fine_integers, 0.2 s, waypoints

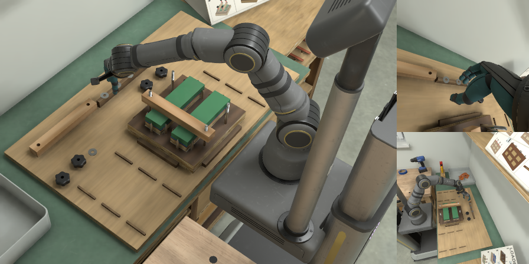R 559 120 131, 0 1 -100, 82 -57 0, 38, tips 13 14 105, 18 64 105, 4 64 106. Base. Camera -244 928 1326, 34 -53 -78, -80 -59 6
55862,11962,13140,-27719,-14561,-153,3800,1298,1382,10488,1782,6444,10518,400,6441,10556,0,0,0

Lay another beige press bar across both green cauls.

60503,19136,10140,-24765,-19200,-137,3798,1301,1312,10489,1782,6509,10516,402,6435,10550,85,26,0
